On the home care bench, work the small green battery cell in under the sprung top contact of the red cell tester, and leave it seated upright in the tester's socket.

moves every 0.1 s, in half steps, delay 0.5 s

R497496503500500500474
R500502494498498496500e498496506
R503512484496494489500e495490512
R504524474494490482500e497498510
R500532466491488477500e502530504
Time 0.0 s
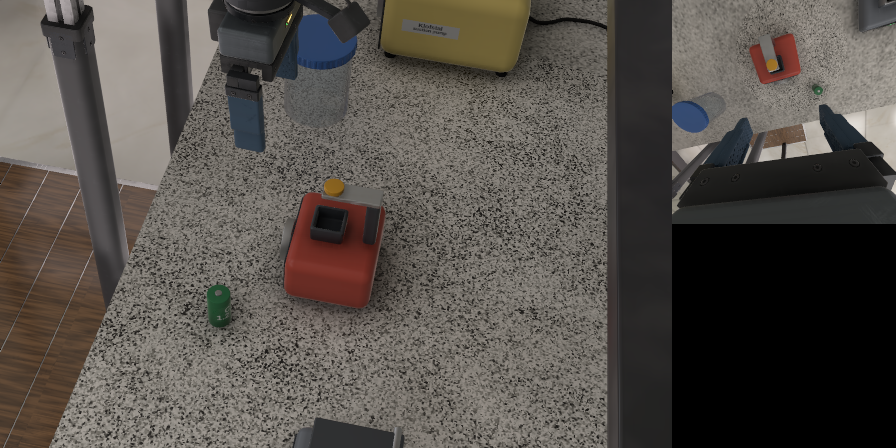C550 R492665423504600503474504404094e445641490

R495538459492486472500e502540504
R490544460492482472500
R481548463492480472500
R473550464495480472500e501520498
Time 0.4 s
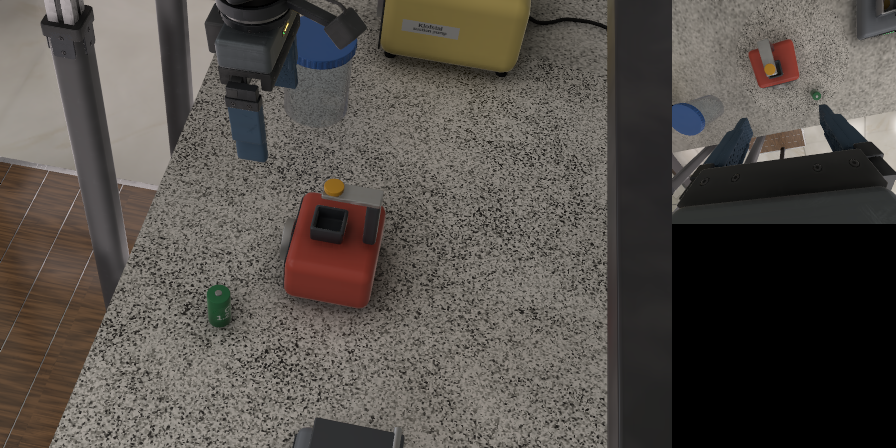C550 R493668419512599501478504403085e445640492

R465554467496480473500e502516494
R458558472496478473500e506522487
R453564475498478475500e506508481
R452564480501478477500
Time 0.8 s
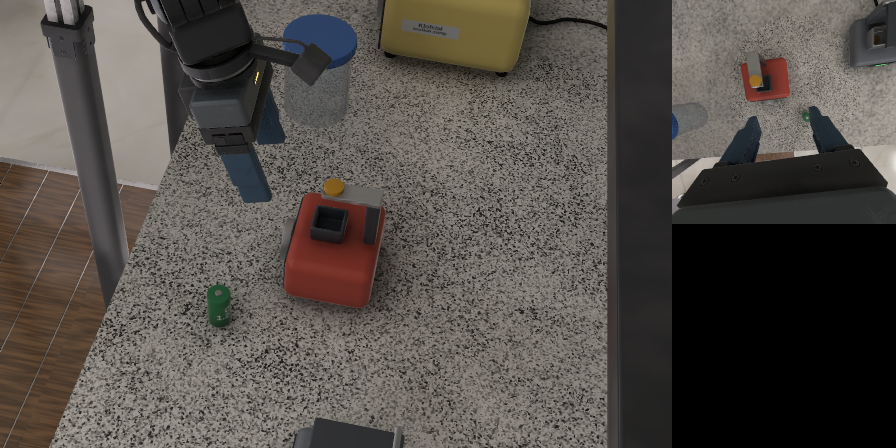C550 R491678410532595499492502400068e445649492

R455560485500482482500e510504467
R461556490500486484500e507492467
R473540495502488488500e506482474
R479528497502492494500e505496475
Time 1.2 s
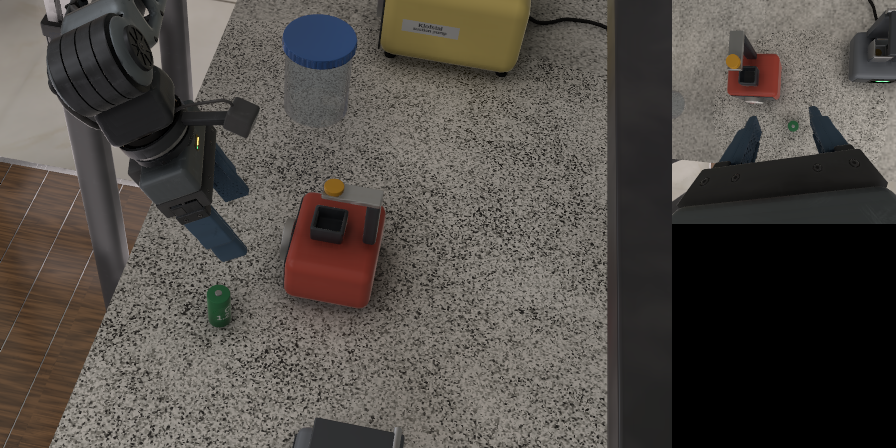C550 R483692403550586505508501400068e446652490

R487514500500496497500e503506487
R493504502
R497500503500500500500
hold
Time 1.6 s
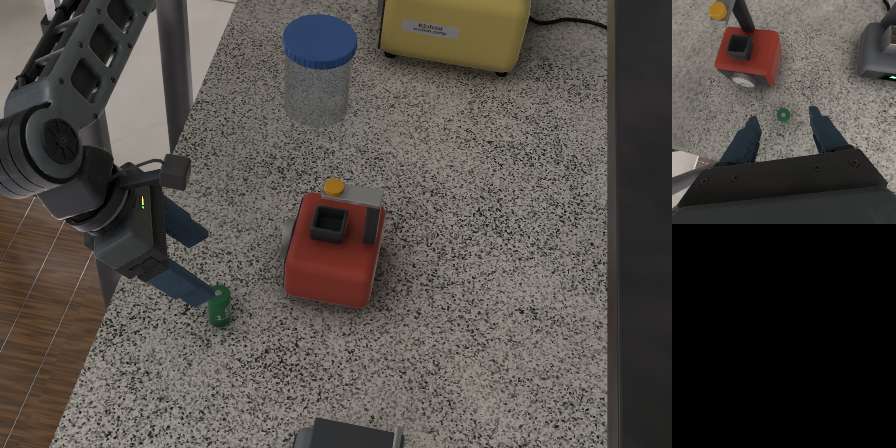C550 R475704400560579512520500402068e447651483

hold
R499496502
hold
R497494503
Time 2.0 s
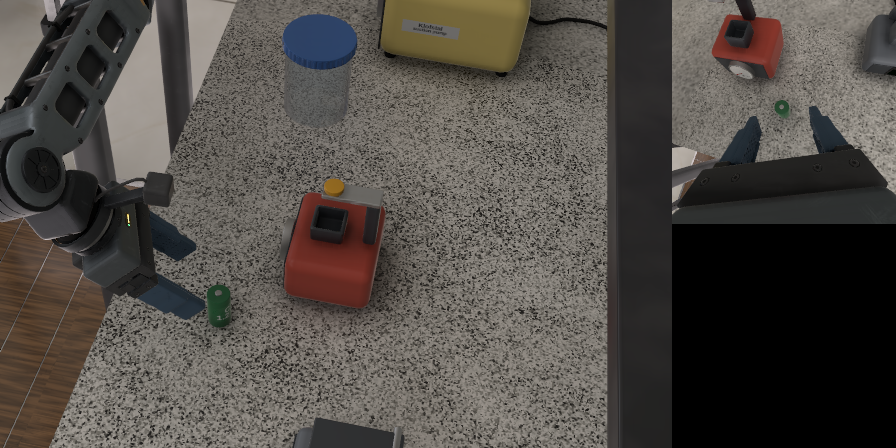C550 R473706400560579514522500402068e448652481

hold
R497494503
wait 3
R508516506
R515536510
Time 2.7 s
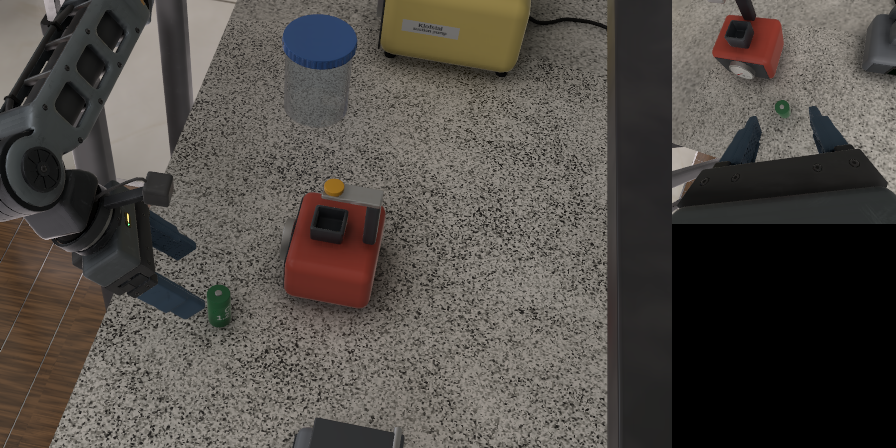C550 R473706400560579514522500402068e448651481

R521546513
R522544511
R516534509
R512522505
R505510504
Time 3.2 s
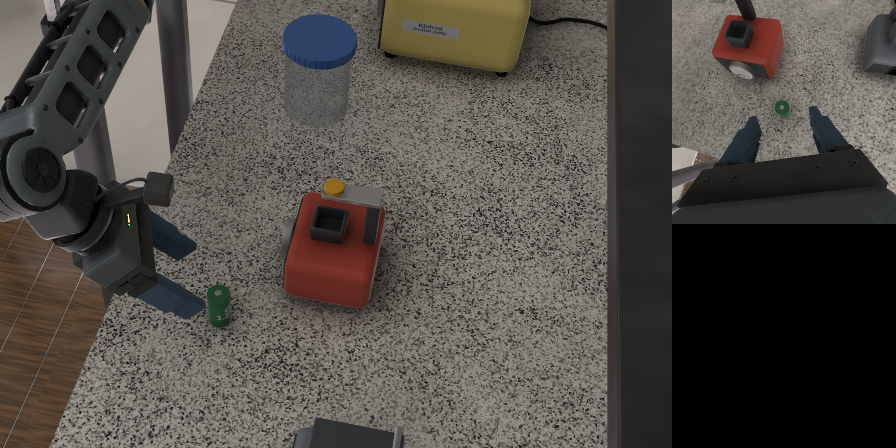C550 R475709401560579514522500402068e448654482

R500502503
hold
hold
hold
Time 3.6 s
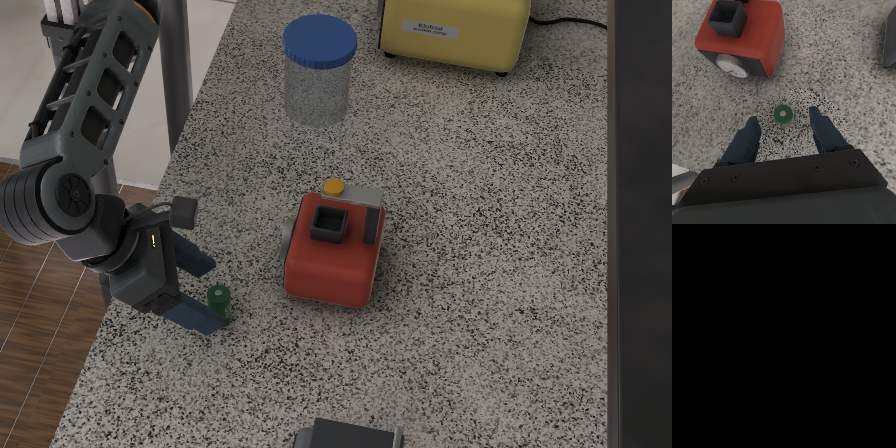C550 R479718402560579514522500402068e447658483

R499496502500500500460
R499496502500500500460
R499496502500500500460
hold
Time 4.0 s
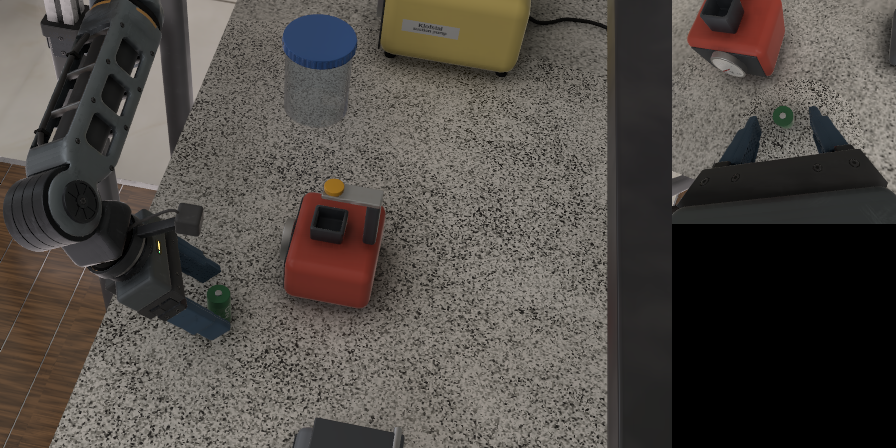C550 R479719403560579514522500402068e447659483

R499496502500500500460
R499496502498500499460
R500496503498500499460
R499496504500500500466
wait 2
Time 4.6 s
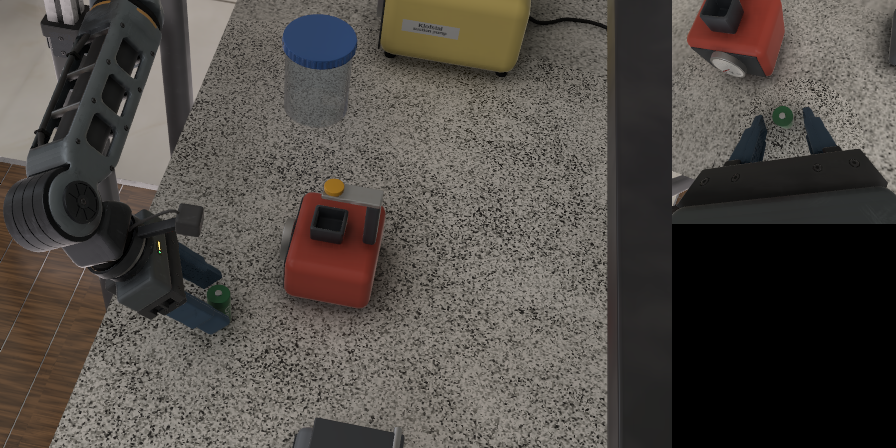C550 R479719402560579514522500402043e447659483

R499486502501500496500
R497466503502498491500
R498452506503498484500
R499446507505496478500
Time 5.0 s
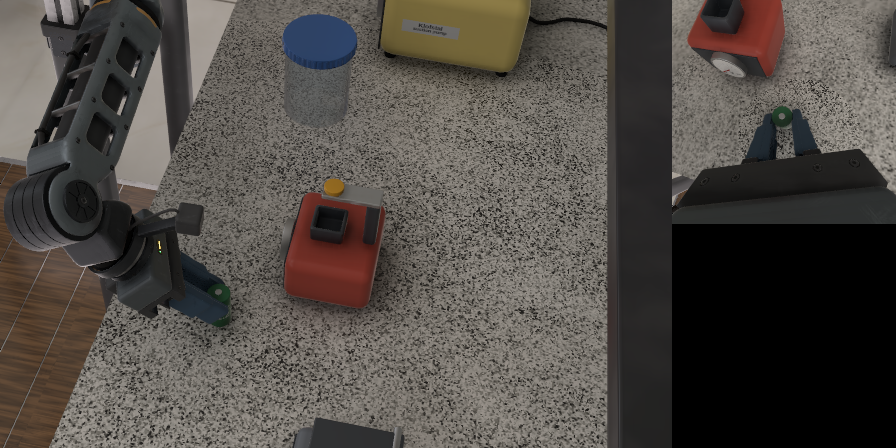C550 R480719403560579514522500402025e447659483

R499448510506494474500e504458480
R500454513508492470500e505438470
R500460513507492467500e502436457
R498464512509492468500e502440454
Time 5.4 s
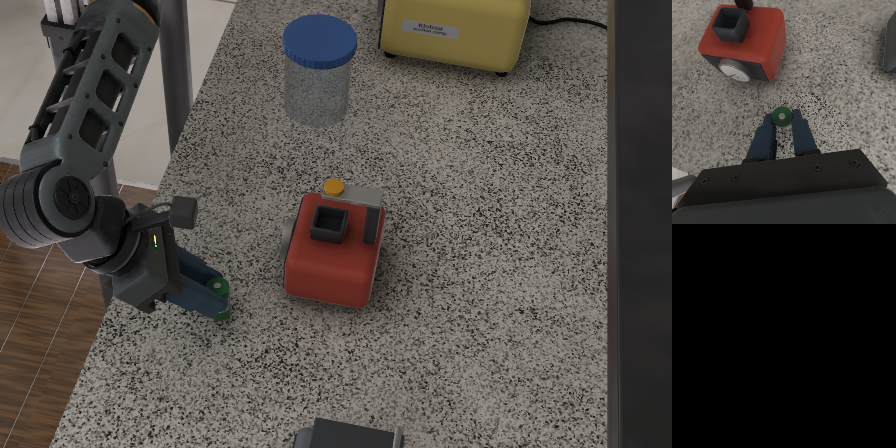C550 R479714403565574515523500403025e447655483

R497472513510492469500e500450450
R497470513510490469500e498452443
R497476513510490469500e495460435
R498476512510490469500e493464434
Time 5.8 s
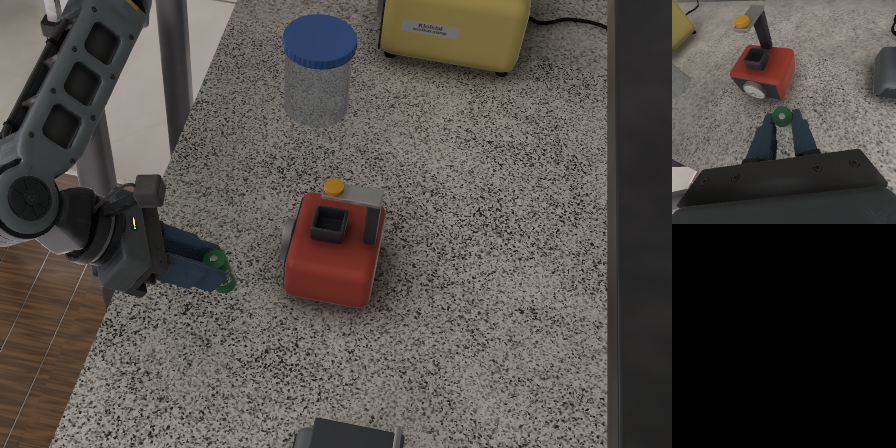C550 R480704405579557522528500404025e448644476

R497482510509492474500e491464434
R497486510508492478500e486458430
R498488509506494484500e484462439
R498490506503496490500e490478465
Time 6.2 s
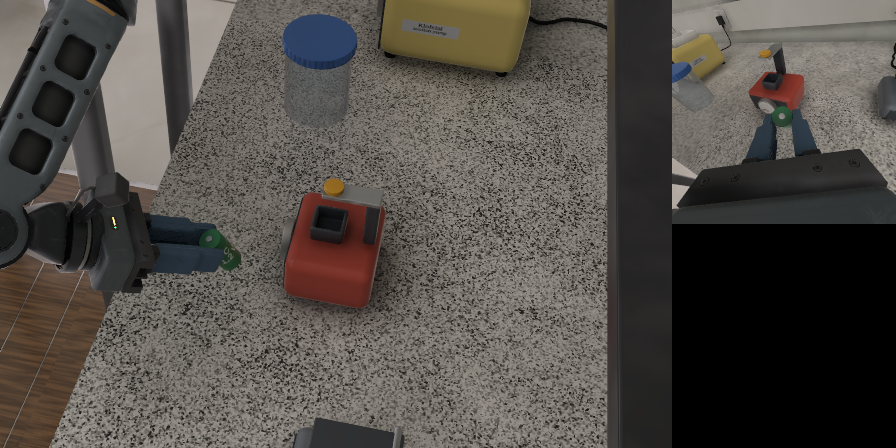C550 R480699407588535532534500406025e448633464

Re494492482
hold
hold
hold
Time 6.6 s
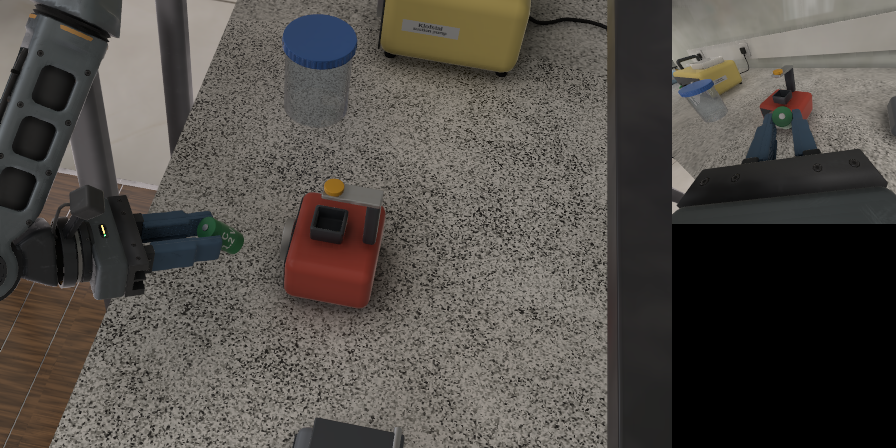C550 R479696409591518538539500408025e445625451

hold
hold
R519494511
R540490521
R553486527
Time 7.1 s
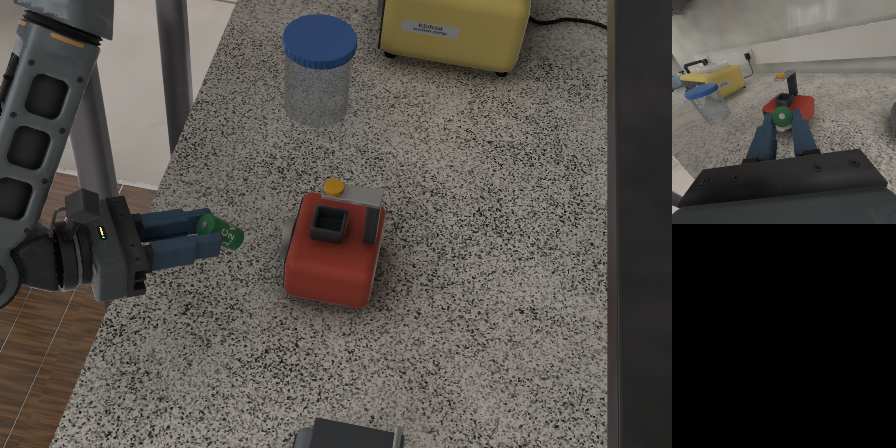C550 R479696409591516539539500408025e445624448

R556488527500498500500
R558490528
R558494528e504506532
R550500524e509522536
R540508521e508524528
